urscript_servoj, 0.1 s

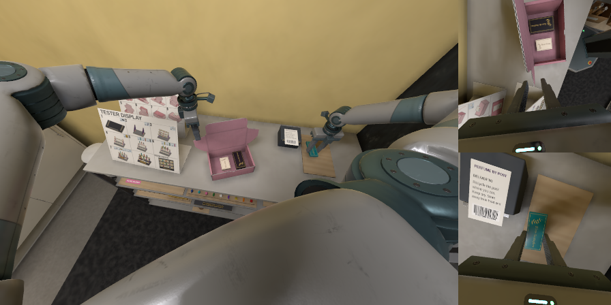R joints 71 90 -116 97 82 -45 38, 338 -665 936, 0 -1 -100, -47 -89 0, 44. L joints 93 1 -110 83 96 -71 -23, 588 -98 1103, 0 0 -100, -97 23 0, 34. Torso joints 940. Base. Head -26 57. Camera 119 -35 1655, 48 -23 -84, -44 -90 0
servoj([1.2359, 1.5728, -2.0179, 1.6910, 1.4380, -0.7901, 0.6604]) # right
rq_move(167) # right
servoj([1.6259, 0.0149, -1.9148, 1.4444, 1.6738, -1.2361, -0.3974]) # left
rq_move(187) # left
set_torso([0.940])
set_base([0.000, 0.000, 0.0000])
set_head([-0.4511, 1.0009])

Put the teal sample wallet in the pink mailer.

servoj([1.2913, 1.6295, -1.9199, 1.8414, 1.3870, -0.9608, 0.7315]) # right
rq_move(174) # right
servoj([1.6251, 0.0146, -1.9148, 1.4412, 1.6742, -1.2363, -0.4002]) # left
set_base([0.000, 0.000, 0.0001])
